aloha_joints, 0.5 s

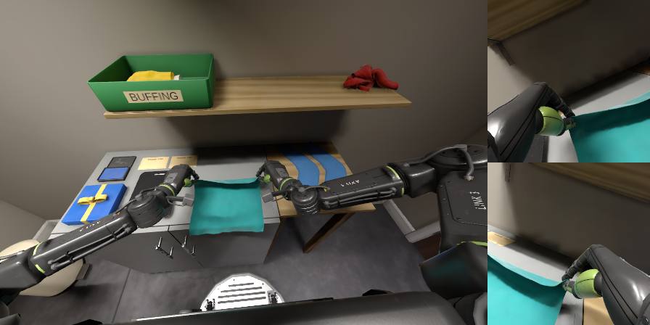R joints 83 48 -122 127 -15 -61 130, 466 -94 889, 41 39 -82, 89 0 45, 0, tips 11 41 125, 18 51 125, 6 45 63, -10 43 56, -22 42 51. L joints 31 56 -60 127 -6 -51 87, 475 143 886, 43 -31 -85, -89 0 -46, 0, tips 13 -40 125, 16 -52 126, 6 -45 63, -10 -43 56, -22 -42 51. Torso joints 412. Base. Camera 101 -6 1380, 67 -5 -74, -8 -100 0
[0.547, 0.969, -1.053, 2.213, -0.099, -0.893, 1.510, 0.00, 0.013, -0.040, 0.125, 0.016, -0.052, 0.126, 0.006, -0.045, 0.063, -0.010, -0.043, 0.056, -0.022, -0.042, 0.051, 1.452, 0.834, -2.129, 2.216, -0.264, -1.059, 2.262, 0.00, 0.011, 0.041, 0.125, 0.018, 0.051, 0.125, 0.006, 0.045, 0.063, -0.010, 0.043, 0.056, -0.022, 0.042, 0.051, 0.412, 0.000, 0.000, 0.000]

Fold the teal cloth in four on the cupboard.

[0.411, 1.034, -1.060, 2.341, -0.349, -0.929, 1.630, 0.00, 0.016, -0.054, 0.120, 0.018, -0.040, 0.121, 0.007, -0.045, 0.063, -0.010, -0.043, 0.056, -0.021, -0.042, 0.051, 1.368, 0.857, -2.159, 2.341, -0.435, -1.230, 2.252, 0.00, 0.016, 0.055, 0.120, 0.019, 0.038, 0.120, 0.006, 0.045, 0.063, -0.010, 0.043, 0.056, -0.021, 0.041, 0.051, 0.412, 0.000, 0.000, 0.000]
